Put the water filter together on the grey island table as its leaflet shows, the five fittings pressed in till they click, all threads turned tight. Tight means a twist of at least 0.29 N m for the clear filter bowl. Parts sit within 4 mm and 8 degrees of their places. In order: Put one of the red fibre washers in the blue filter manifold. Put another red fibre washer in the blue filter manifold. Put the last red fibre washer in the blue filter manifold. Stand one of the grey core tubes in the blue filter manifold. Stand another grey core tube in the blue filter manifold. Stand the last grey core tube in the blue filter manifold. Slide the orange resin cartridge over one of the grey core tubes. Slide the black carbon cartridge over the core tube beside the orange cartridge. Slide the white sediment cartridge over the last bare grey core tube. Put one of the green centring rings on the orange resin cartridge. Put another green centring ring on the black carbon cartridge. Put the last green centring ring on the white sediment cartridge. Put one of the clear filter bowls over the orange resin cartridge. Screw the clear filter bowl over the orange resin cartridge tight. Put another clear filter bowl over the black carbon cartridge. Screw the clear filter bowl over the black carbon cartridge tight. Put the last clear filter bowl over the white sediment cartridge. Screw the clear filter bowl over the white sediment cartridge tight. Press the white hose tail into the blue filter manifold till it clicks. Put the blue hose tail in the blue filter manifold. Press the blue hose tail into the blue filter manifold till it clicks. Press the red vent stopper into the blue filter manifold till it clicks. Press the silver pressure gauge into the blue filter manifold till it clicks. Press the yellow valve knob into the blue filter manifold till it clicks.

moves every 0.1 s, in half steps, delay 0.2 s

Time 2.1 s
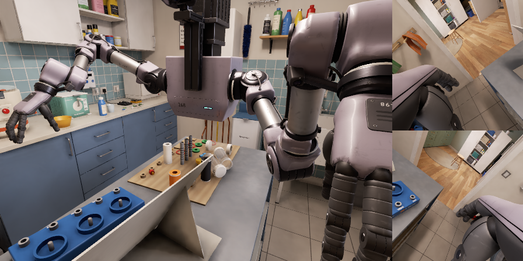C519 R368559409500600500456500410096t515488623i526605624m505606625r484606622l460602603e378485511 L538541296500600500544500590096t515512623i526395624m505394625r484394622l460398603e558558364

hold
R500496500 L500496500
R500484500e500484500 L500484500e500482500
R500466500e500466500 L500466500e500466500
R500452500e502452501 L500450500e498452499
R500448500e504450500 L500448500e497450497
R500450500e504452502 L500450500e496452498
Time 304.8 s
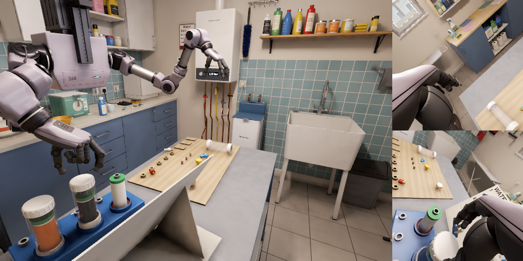C519 R424567368500600500595500532064t515508624i524586625m505586625r489540566l473538560e356547415 L524518530500600500418500557096t515512623i526395624m505394625r484394622l460398603e460535559

R500504500501482498500
R500506500500474500500
R500506500500470500500
R499508502500468500500
R499508502498466499500
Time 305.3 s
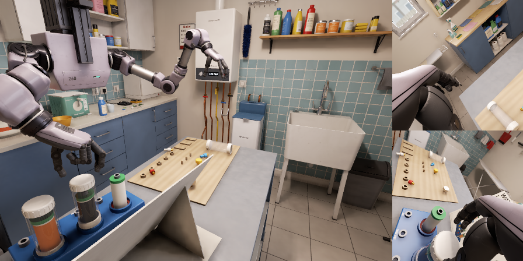C519 R424568368500600500589499546064t515508624i524586625m505586625r489540566l473538560e357545414 L524518530500600500418500557096t515512623i526395624m505394625r484394622l460398603e460535559

R501510503498466499500
R500510500500466500500
R500510500500468500500
R499512502500472500500
R499516502499478502500
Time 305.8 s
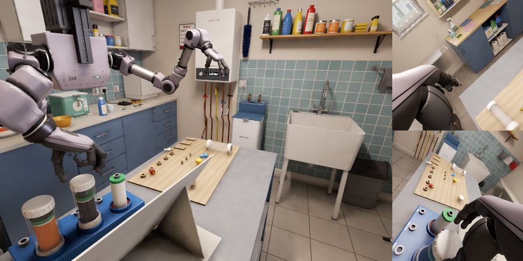C519 R424570368501600500570499571064t515508624i524586625m505586625r489540566l473538560e363536413 L524518530500600500418500557096t515512623i526395624m505394625r484394622l460398603e460535559

R500522500499486502500
R500524500t500503500i500498500m500498500
R500522500500498500500t500506500i500495500m500495500
R500514500t500506500m500495500
Rt500500501i500495500m500495500
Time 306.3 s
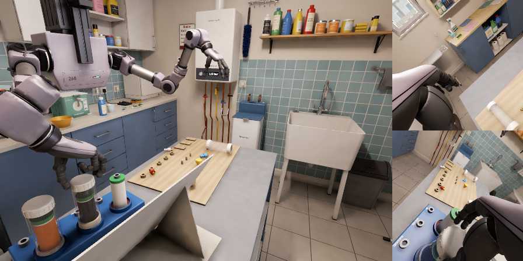C519 R424576368501600500560499580061t515509624i524585625m505585625r489540566l473538560e368529412 L524518530500600500418500557096t515512623i526395624m505394625r484394622l460398603e460535559

R502504501t500499500i500495500m500495500
Ri500495500m500495500
Ri500495500m500495500
Ri500495500m500495500
Rt500502500i500499500m500499500
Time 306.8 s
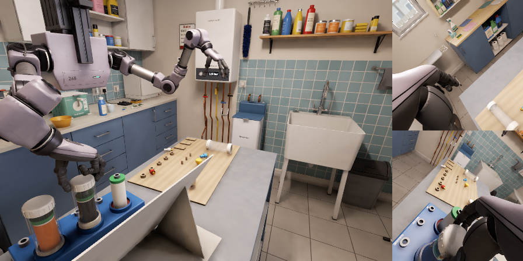C519 R424577368501600500559499580053t515509624i523577625m505577626r489540566l473538560e368528412 L524518530500600500418500557096t515512623i526395624m505394625r484394622l460398603e460535559

Rt500513499i500496499m500496498r500501498l500500499
R498500499t501523498i499492498m500491497r500500497l500500497
Rt501529496i499487498m500487496r500500497
Ri499487498r500500497
Rt502528495i499486497m500486496r500500497l500500498
Rr500500497l500500498
Ri499486497r500500497l500500498
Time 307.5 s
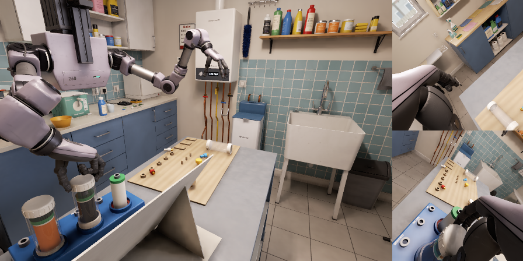C519 R424577368501600500560500580050t515512624i523576625m505576625r489540563l473538557e368528412 L524518530500600500418500557096t515512623i526395624m505394625r484394622l460398603e460535559

R500500500500504500500t502527495r500501497l500500498
R501500498500528500500
R501500498500556500500t502526496i499487498m500487497r500501498l500501498
R501500498500580500500
R502502496500596500500
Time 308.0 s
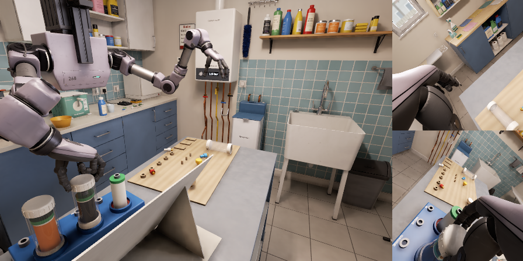C519 R424577368500600500566500575049t515512624i523575625m505576625r488541558l473538554e366533413 L524518530500600500418500557096t515512623i526395624m505394625r484394622l460398603e460535559

R501502498500602500500t503525496r500501499l500501498
R501502498501606498500
R501502498501604498500r500501499
R499502497500604500500r500501499l500501499
R499502497500606500500
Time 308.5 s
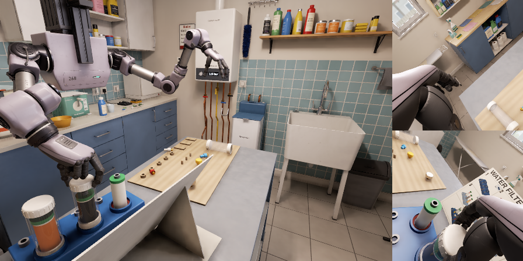C519 R425577368500600500600500502049t514512624i523575625m505576625r488542556l472539551e352557421 L524518530500600500418500557096t515512623i526395624m505394625r484394622l460398603e460535559

R499502497499606502500t503524496
R499502497499606502500
R498502499499606502500
R498502499499604502500
R498502499501604503500
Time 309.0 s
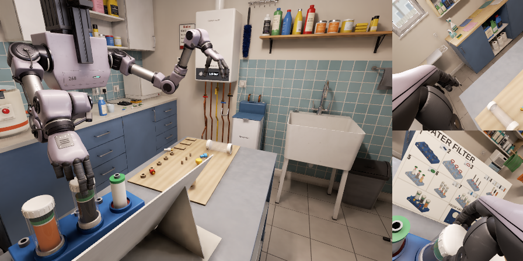C519 R425577367501600501560500420049t515512624i523575626m505576626r488543556l472540550e359565438 L524518530500600500418500557096t515512623i526395624m505394625r484394622l460398603e460535559

R497502501501604503500
R497502501501604503500
R499502502501604503500
R499502502501606503500
R499502502501592503500
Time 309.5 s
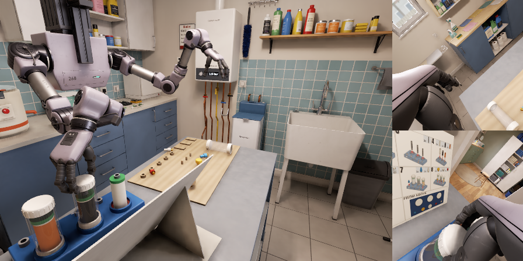C519 R424577366501600500472501404049t515512624i523575626m505576625r488543556l472540550e374556443 L524518530500600500418500557096t515512623i526395624m505394625r484394622l460398603e460535559

R498502504502578501500t502520497i499490498m500490497
R498500504502548501500t501508499i500496499m500496499
R499500502502516501500t501500500i500501500m500500501
R501502503500498500500t500499500m500501500
R501502503500490500500t500499500
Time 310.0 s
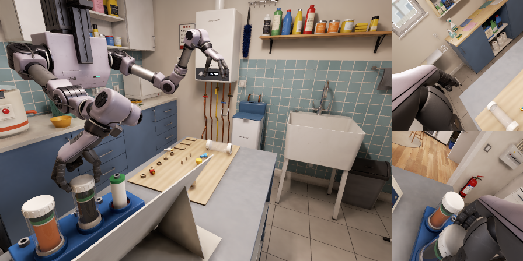C519 R424577366500600500414500448050t515511624i523576625m505577625r488543556l472540550e385534435 L524518530500600500418500557096t515512623i526395624m505394625r484394622l460398603e460535559

R502502501501470498500t500499500i500501500m500501499
R502500501500444500500t500497500i500502500m500502500
R502502501500420500500t500495500i501507500m500507500r500499502l500499502
R502500501500406500500t500498500i501508500r500499505l500499504
R500500500500400500500t500501500i500505500r500499505l500499505
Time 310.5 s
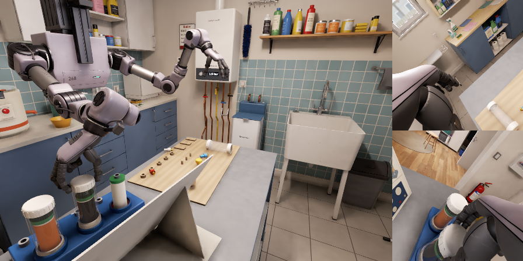C519 R424577367500600500427500431055t515509624i523579626m505579625r488543556l472540550e382542438 L524518530500600500418500557096t515512623i526395624m505394625r484394622l460398603e460535559

R500500500500400500500t500503500i500501500m500501500r500499505l500499505
R500500500498398499500i500499500m500499500r500499505l500499504
R500500500498398499500r500499505l500499504
R502500501498398499500i500499500r500499503
R502500501501398498500
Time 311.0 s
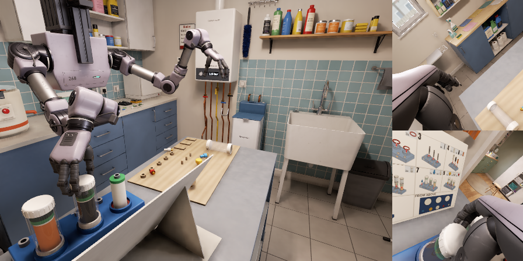C519 R424577367500600500508500400062t515508624i524585626m505585626r489541563l473539557e369561443 L524518530500600500418500557096t515512623i526395624m505394625r484394622l460398603e460535559

R500500500501396498500
R500498500501398498500
R499498502503398499500
R499498502502398501500
R498500499503396499500
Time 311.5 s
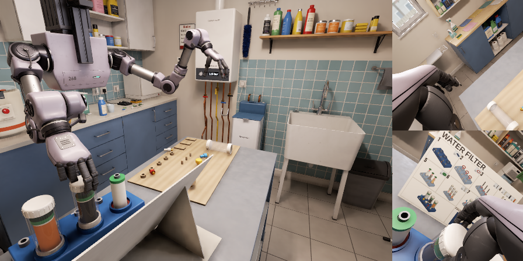C519 R425578367500600499585500447061t515509624i524585626m505585626r489540566l473538559e354564432 L524518530500600500418500557096t515512623i526395624m505394625r484394622l460398603e460535559

R498500499503398499500
R498498499503396499500
R498498499503400499500t500502500m500498500
R498498499502412501500t500505500i500496500m500495500
R499498502500428500500t500505500m500495500
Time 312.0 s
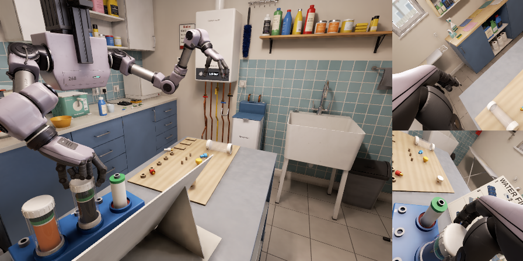C519 R424578368500600499593500537061t515509624i524585626m505585626r489540566l473538559e355550417 L524518530500600500418500557096t515512623i526395624m505394625r484394622l460398603e460535559

R501498503500450500500t500505500i500496500m500495500
R499496502t499500500i500495500m500494500
Rt499500500i500495500
R500500500500500500500i500495500m500500499
Rt500501500i499494500
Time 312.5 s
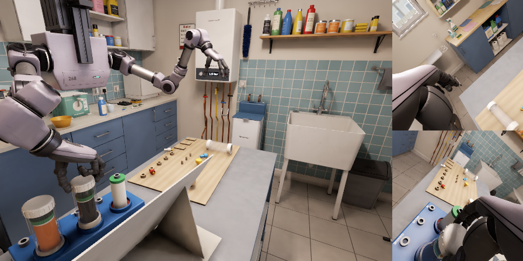C519 R424577368501600500560500580054t516511624i523580626m505579626r489540566l473538559e368528412 L524518530500600500418500557096t515512623i526395624m505394625r484394622l460398603e460535559

Rt500506500i500497500m500496499
R500500500t500515499i499493499m500491499r500500498l500500498
R500500500499502502500t501524497i499489498m500487498r500500497
R500500500499506502500t501525496i499488497m500488497l500500497
R501500498500526500500t501526495i499487497m500487496r500500497
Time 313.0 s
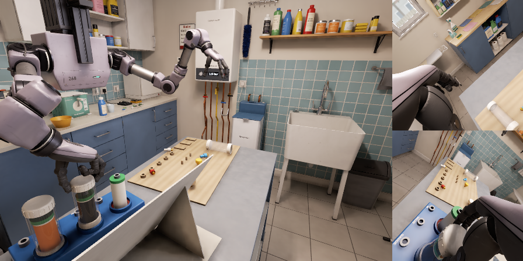C519 R424577368501600500560499580051t515510625i523576626m505577625r489540565l473538559e368528412 L524518530500600500418500557096t515512623i526395624m505394625r484394622l460398603e460535559

R502500496500552500500t502526496r500500497l500500498
R501500498499574502500t502525496l500500498
R501500498499592502500r500501497l500500498
R501500498500602500500
R499500497501602498500r500501497l500501498
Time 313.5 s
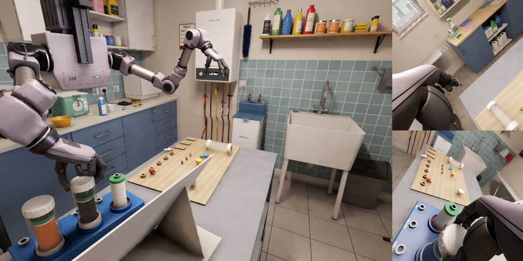C519 R424577368499600500582501557050t515512624i523576625m505576625r489540560l473538555e360543415 L524518530500600500418500557096t515512623i526395624m505394625r484394622l460398603e460535559

R499500497498602499500
R499500497498604499500
R499500497500604500500m500486497r500501499l500501498
R499500497499606502500
R497502497499604502500
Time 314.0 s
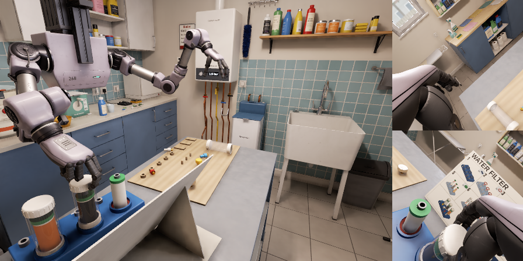C519 R425577367500600500595500469050t514512624i523576625m505577625r488541557l473539553e352562427 L524518530500600500418500557096t515512623i526395624m505394625r484394622l460398603e460535559

R496502498499602502500
R496502498498602504500
R498502499498604504500
R497502501499604502500
R497502501499604502500
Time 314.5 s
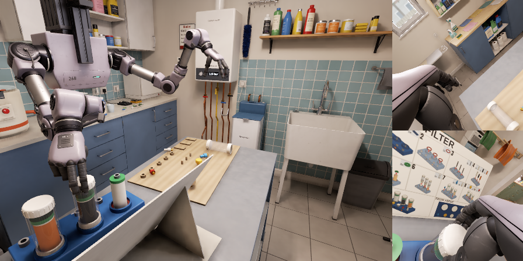C519 R425578367500600501531500405050t515512624i523576625m505576625r488542556l472540551e365563442 L524518530500600500418500557096t515512623i526395624m505394625r484394622l460398603e460535559

R497502501501602503500
R497502501501602503500
R497500501499596502500
R499500502500582500500t502524496i499488498m500487496
R499500502500554500500t501512499i500494499m500494498
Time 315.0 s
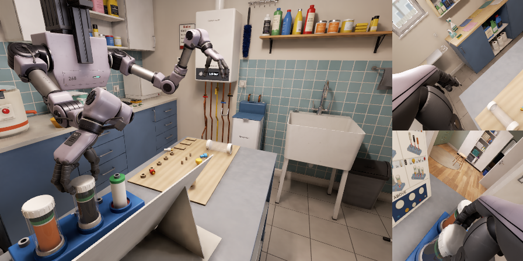C519 R424578366500600500441500419050t515511624i523576625m505576625r488542556l472540551e380548440 L524518530500600500418500557096t515512623i526395624m505394625r484394622l460398603e460535559

R499500502t500499500i500499500m500499500
R499500502500502500500i500501500m500501500
R499500502500496500500t500499500
R502502501500476500500i500501500m500501500
R502502501500450500500t500499500i500501500m500501500
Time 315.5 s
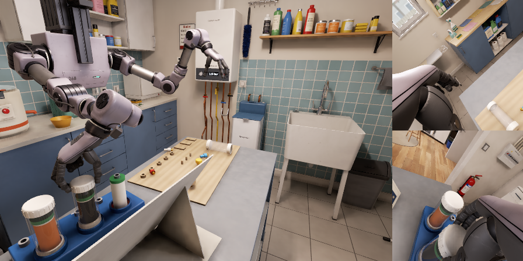C519 R424578366500600500414499448053t515509624i523577625m505577626r488542556l472540551e386533435 L524518530500600500418500557096t515512623i526395624m505394625r484394622l460398603e460535559

R502502501500426500500t500495500i501506500m500506500r500500501l500500501
R502500501500408500500t500496500i501508500m500508500r500499505l500499504
R501500498500400500500t500499500i501506500m500505500
R498500499500398500500t500503500i500502500r500499505l500499505
R500500500500400500500i500499500m500499500r500499505l500499504
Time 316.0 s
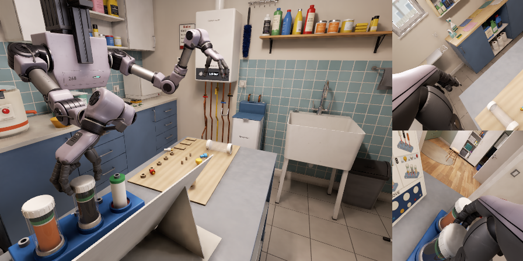C519 R424578367500600500449500414062t515506625i524583626m505583626r488542558l472539552e378550441 L524518530500600500418500557096t515512623i526395624m505394625r484394622l460398603e460535559

R502500501500396500500l500499504
R502500501500396500500r500499503
R502498501501398498500
R500498500501396498500
R500500500501398498500
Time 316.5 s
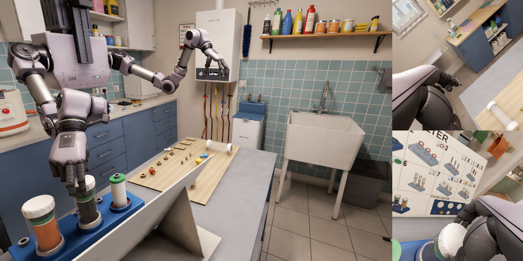C519 R424578367499600500539500408061t515509625i524584626m505585626r489540565l473538559e364564442 L524518530500600500418500557096t515512623i526395624m505394625r484394622l460398603e460535559

R499500502503400499500
R499498502503398499500
R500498500503398499500
R498500499504396500500
R498498499504398500500
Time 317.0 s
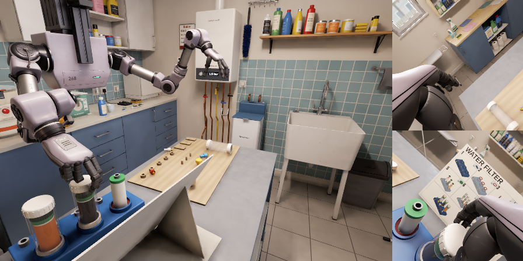C519 R425578368499600499597501476061t515509625i524584626m505584626r489540566l473538559e352561427 L524518530500600500418500557096t515512623i526395624m505394625r484394622l460398603e460535559

R498498499503398499500m500499500
R497498501503410499500t500503500i500497500m500496500
R499498502502426501500t500504500i500495500m500495500
R499498502500446500500t500504500m500495500
R500498500500468500500t500499500i500495500m500495500
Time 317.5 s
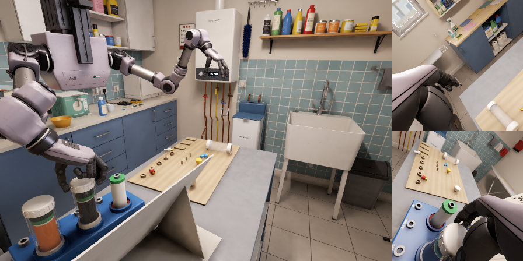C519 R424578368500600500578500562060t515509625i524584626m505583626r489540566l473538559e361541414 L524518530500600500418500557096t515512623i526395624m505394625r484394622l460398603e460535559

Rt500499500i500495500m500494500
Ri500495500m500499500
R498500499t499502500i500499500m500499499
Rt500512499i500496499m500495498r500500499l500500499
Rt501521498i499492499m500490498r500500497l500500497
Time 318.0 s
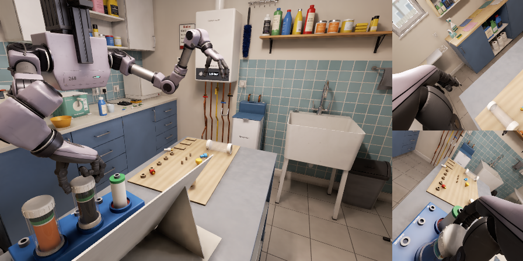C519 R424578368500600500559500580054t516509625i523577626m505577626r489540566l473538559e369527412 L524518530500600500418500557096t515512623i526395624m505394625r484394622l460398603e460535559

Rt501525496i499488498m500488497
Rt501523497r500500497
R500500500500502500500t501524496i499487498m500486497r500500497l500500498
R500500500500506500500l500500498
R501500498500524500500r500500497l500500498
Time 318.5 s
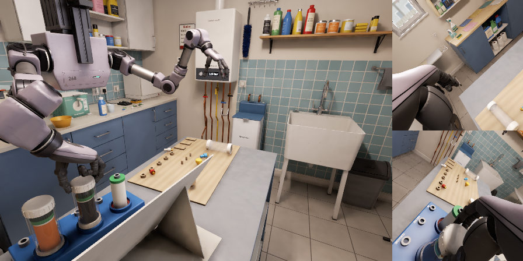C519 R424578368500600500560500580050t515512624i523577625m505577625r489540563l473538557e369527412 L524518530500600500418500557096t515512623i526395624m505394625r484394622l460398603e460535559

R501500498500548500500t502524496m500486496r500501497l500501498
R501500498500570500500
R501500498498590499500r500501498l500501498
R501500498498600499500
R501500498500602500500
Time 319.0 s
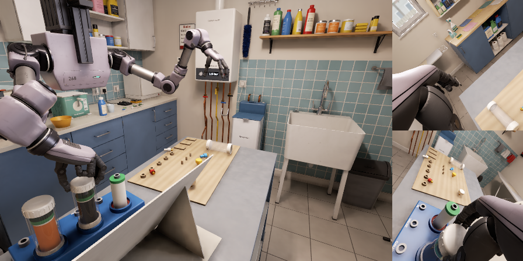C519 R424578368499600500582501558050t515512624i523577625m505577626r488541558l473539554e360542415 L524518530500600500418500557096t515512623i526395624m505394625r484394622l460398603e460535559

R501500498501604498500r500501499l500501499
R501500498498604499500
R499500497498602499500
R499500497500602500500
R499500497499602502500
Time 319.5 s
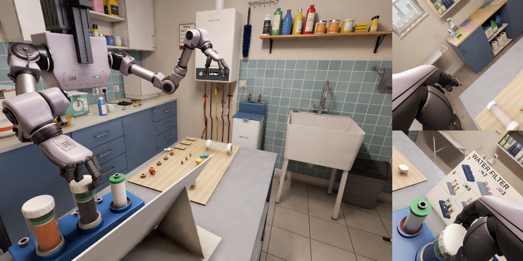C519 R425578367500600500595500470050t515512624i523577625m505577626r488542556l472540552e352562427 L524518530500600500418500557096t515512623i526395624m505394625r484394622l460398603e460535559

R499502497499604502500
R499500497499602502500
R496500498498604504500
R498502499498604504500
R498502499499602502500
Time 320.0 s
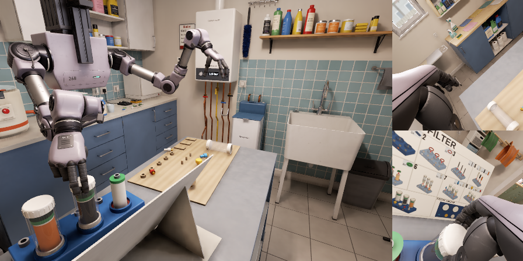C519 R425578367501600501533500406050t515512624i523577626m505577625r488542556l472540552e364564442 L524518530500600500418500557096t515512623i526395624m505394625r484394622l460398603e460535559

R497500501500602500500
R497500501500602500500
R497502501499596502500
R497500501501584503500
R497500501502558501500t501513499i500494499m500493499
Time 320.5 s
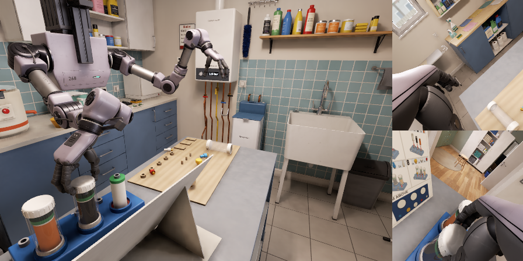C519 R424578366501600500443500417050t515512624i523576626m505577625r488542556l472540552e379549441 L524518530500600500418500557096t515512623i526395624m505394625r484394622l460398603e460535559

R497500501500526500500t501500500i500500501m500499500
R499500502500502500500i500501500m500501500
Rt500499500i500501500
R502502501500480500500m500501500
R500502500500454500500t499499500i500501500m500501500
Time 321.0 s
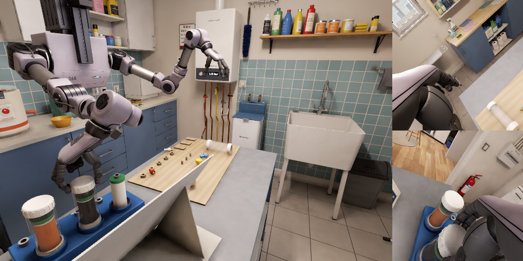C519 R424578367500600500414500448053t516510625i523577626m505577626r488542556l472540552e386534435 L524518530500600500418500557096t515512623i526395624m505394625r484394622l460398603e460535559

R500502500500428500500t499496500i501505500m500505500
R503500499500408500500t500497500i501507500m500506500r500499505l500499504
R502500501500400500500t500499500i501505500r500498506
R500500500500400500500t500502500r500498506l500499505
R500500500500398500500r500499505l500499504
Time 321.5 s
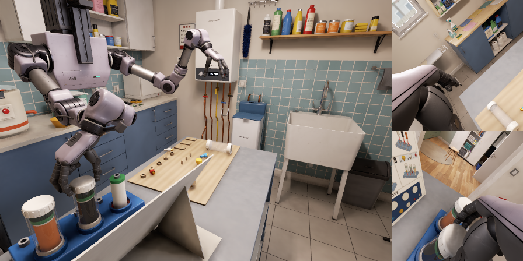C519 R424578367500600500448500414061t515507625i524582626m505582626r488542557l472540552e378550441 L524518530500600500418500557096t515512623i526395624m505394625r484394622l460398603e460535559

R502500501500396500500t500502500r500500504l500499504
R502500501501398498500
R502500501501398498500
R500500500501398498500
R499500502501398498500
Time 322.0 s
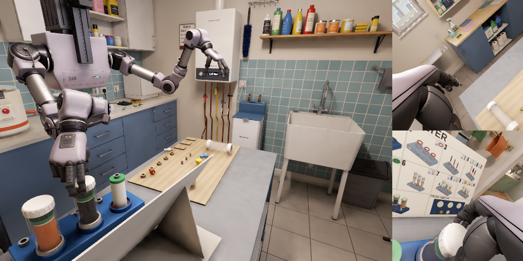C519 R424578367499600500537501407061t515509625i524584626m505584626r489540566l473538559e364564442 L524518530500600500418500557096t515512623i526395624m505394625r484394622l460398603e460535559

R499498502501398498500
R500498500503398499500
R500500500503398499500
R498500499503396499500
R497500501503396499500
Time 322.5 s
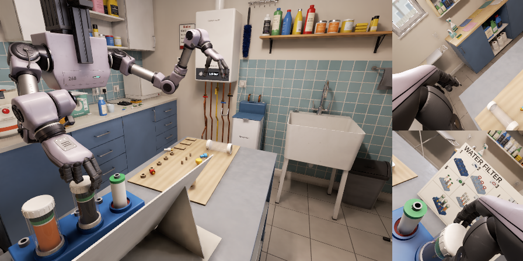C519 R425578368499600499597501474061t515509625i524584626m505584626r489540566l473538560e352562427 L524518530500600500418500557096t515512623i526395624m505394625r484394622l460398603e460535559

R498498499504398502500
R498496499502406501500t500503500i500498500m500496500
R500496500503424499500t500504500i500496500m500495500
R499500502502442501500t500504500m500495500
R499498502500466500500t500499500i500496500m500494500
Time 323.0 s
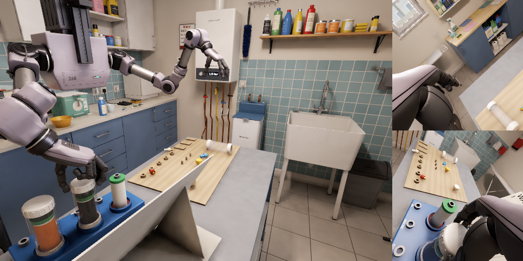C519 R424578367500600499579501561060t515509625i524584626m505584626r489540566l473538560e361541414 L524518530500600500418500557096t515512623i526395624m505394625r484394622l460398603e460535559

Ri500495500m500494500
R499500502499498502500i500495500m500499500
Ri499494500
Rt500504500i500498500m500496499
Rt500514499i500494499m500491498r500500498l500500498
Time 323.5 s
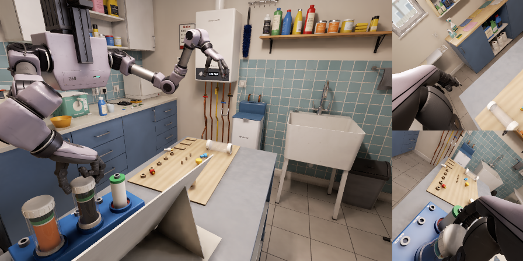C519 R424578368500600500559500580054t515509625i523578626m505577626r489540566l473538560e369528412 L524518530500600500418500557096t515512623i526395624m505394625r484394622l460398603e460535559

Rt501523497i499490498m500488497r500500497
R498500499500502500500t501524496i499488497m500488496l500500497
R499500497500508500500t502525496i499487497m500486496r500500497
R499500497500524500500r500500497l500500498
R499500497500546500500l500500498
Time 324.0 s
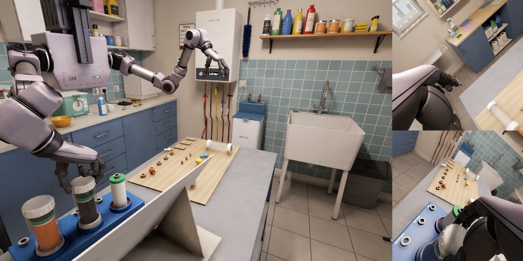C519 R424578368500600500560500580050t515512624i523576625m505577626r489540563l473538557e368528412 L524518530500600500418500557096t515512623i526395624m505394625r484394622l460398603e460535559

R499500497500568500500r500500497l500500498
R499500497500588500500
R499500497500600500500r500501497l500501498
R499500497501602498500
R499500497499604497500
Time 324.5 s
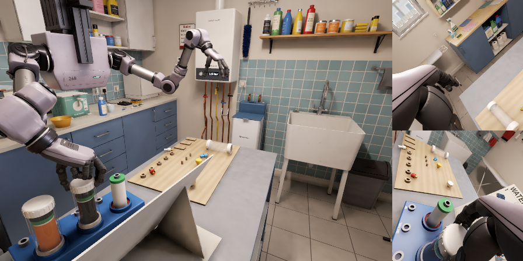C519 R424578368499600500593501536050t515512624i523576625m505577626r489540559l473538554e357547416 L524518530500600500418500557096t515512623i526395624m505394625r484394622l460398603e460535559

R499500497498604499500m500485496r500501499l500501498
R499500497500606500500
R499500497500606500500
R497500497499604502500r500501499l500501499
R497500497499604502500
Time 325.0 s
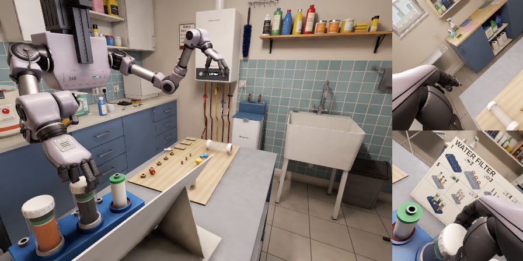C519 R425578367500600501584500446050t515512624i523577625m505577626r488542557l472540551e353564430 L524518530500600500418500557096t515512623i526395624m505394625r484394622l460398603e460535559

R496500498499602502500
R496500498499602502500
R498502499499604502500
R498502499498604504500
R498500499499602502500
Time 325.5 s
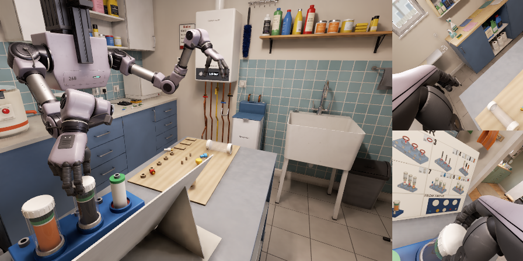C519 R424579366501600501506501400050t516512624i523576625m505576626r488543556l472540551e367562443 L524518530500600500418500557096t515512623i526395624m505394625r484394622l460398603e460535559

R497500501499602502500
R497500501499596502500
R498500499500584500500
R497500501500560500500t500514498i499493499m500493498
Rt501501500i500499500m500499500
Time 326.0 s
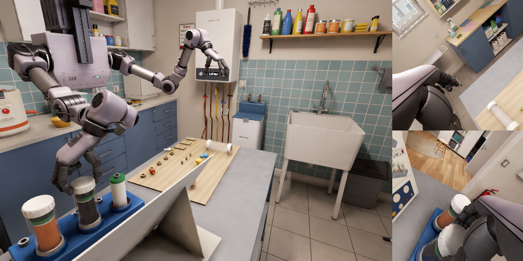C519 R424579366500600500426500433050t516511624i523576625m505576625r488543556l472540551e382544439 L524518530500600500418500557096t515512623i526395624m505394625r484394622l460398603e460535559

Rt501500500i500501500m500501500
R500500500500496500500t501500500i500501500
R500502500500482500500t501500500i500501500m500501500
R502502501500456500500i500501500m500501500
R502502501500430500500t500496500i500504500m500505500
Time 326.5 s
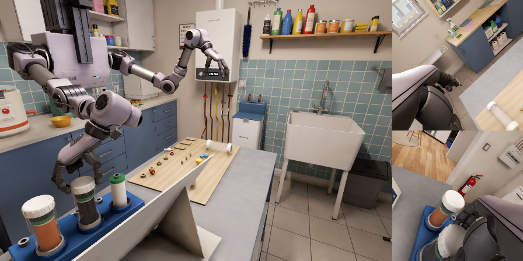C519 R424579366500600500415500447054t516509624i523577625m505577626r488543556l472540551e385534435 L524518530500600500418500557096t515512623i526395624m505394625r484394622l460398603e460535559

R502500501500412500500t499496500i501506500m500509499r500498504l500498504
R502500501500402500500t499498500m500507499r500499505l501497505
R500500500500400500500t499502500i500503500m500503500r500500506l501498506
R500500500500398500500t499504500r500499506l500499505
R500500500498396499500i500501500m500499500
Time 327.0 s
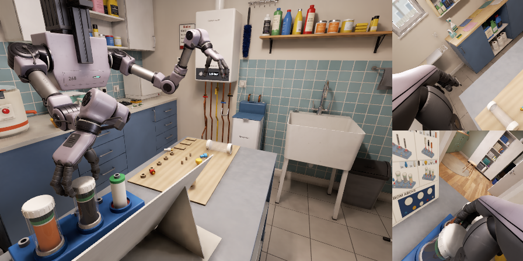C519 R424579367500600501471500404064t516506624i524583625m505585625r488541560l473538555e376554442 L524518530500600500418500557096t515512623i526395624m505394625r484394622l460398603e460535559

R502500501499396497500m500499500r500499503l500500502
R502500501501398498500
R502500501501398498500r500500501
R500500500501398498500
R500500500503396499500
